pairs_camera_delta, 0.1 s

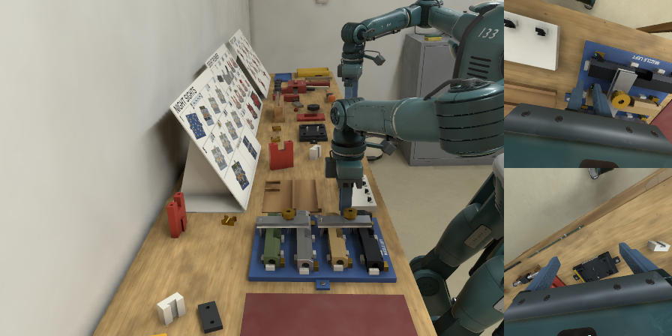R 320 -218 1397, 5 91 41, -35 40 -85, 110. L 199 87 928, 3 92 39, -8 39 -92, 19. Base. Camera 510, -6 -91 -41

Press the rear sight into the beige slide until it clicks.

R: position x=-3 y=+0 z=+0 rotation rx=+0.0 ry=+0.1 rz=-0.2 | L: position x=+2 y=+16 z=+7 rotation rx=+0.8 ry=+0.6 rz=-1.1 grip=-1 | base forward=+0 left=+0 turn_left=+0.0
